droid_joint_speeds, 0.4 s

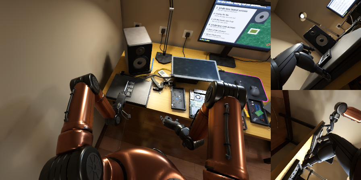R joints -1 79 -23 119 -45 -77 -79, 432 -86 60, 81 4 -58, -5 100 0, 61, tips 12 -11 103, 13 89 104, 5 36 62, -8 34 55. L joints 28 84 -4 101 -26 -94 -19, 525 227 61, 76 2 -65, -65 -1 -76, 65, tips 12 16 101, 13 -88 104, 5 -36 62, -9 -34 55. Torso joints 207. Camera 49 20 836, 56 16 -81, 28 -96 0

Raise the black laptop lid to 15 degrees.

[0.00, 0.00, 0.00, 0.00, 0.00, 0.00, 0.00, 0.24, 0.000, 0.000, 0.000, 0.000, 0.000, 0.000, 0.000, 0.000, 0.000, 0.000, 0.000, 0.000, -0.01, 0.00, 0.01, -0.05, 0.01, 0.05, 0.01, 0.33, 0.001, -0.011, 0.003, 0.000, 0.000, 0.000, 0.000, 0.000, 0.000, 0.000, 0.000, 0.000, 0.000]
